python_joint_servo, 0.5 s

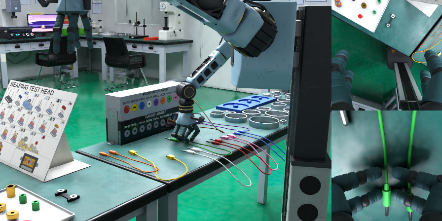R joints 41 79 -87 103 68 -49 -28, 318 -397 -7, -3 2 -100, 50 86 0, 11, tips 19 -13 109, 19 14 109, -19 13 108, -19 -14 109. L joints 126 38 -111 78 -64 98 -53, 522 226 442, 0 0 -100, 0 -100 0, 112, tips 19 66 131, 19 -66 131, -19 -66 131, -19 66 131. Torso joints 776. Base. Camera 69 1251 538, 19 -95 -24, -98 -20 0
right.servo_j([0.710, 1.376, -1.525, 1.802, 1.185, -0.858, -0.484])
right.gripper.move(0.011)
right.move_thumb(0.019, -0.013, 0.109)
right.move_index(0.019, 0.014, 0.109)
right.move_middle(-0.019, 0.013, 0.108)
right.move_ring(-0.019, -0.014, 0.109)
left.servo_j([2.194, 0.669, -1.942, 1.368, -1.111, 1.705, -0.931])
left.gripper.move(0.112)
left.move_thumb(0.019, 0.066, 0.131)
left.move_index(0.019, -0.066, 0.131)
left.move_middle(-0.019, -0.066, 0.131)
left.move_ring(-0.019, 0.066, 0.131)
torso.move(0.776)
base.move(0.000, 0.000, 0.000)

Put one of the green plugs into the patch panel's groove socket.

right.servo_j([0.704, 1.366, -1.528, 1.791, 1.176, -0.849, -0.478])
right.gripper.move(0.000)
right.move_thumb(0.019, -0.004, 0.109)
right.move_index(0.019, 0.005, 0.109)
right.move_middle(-0.019, 0.014, 0.109)
left.servo_j([2.192, 0.665, -1.942, 1.362, -1.111, 1.706, -0.933])
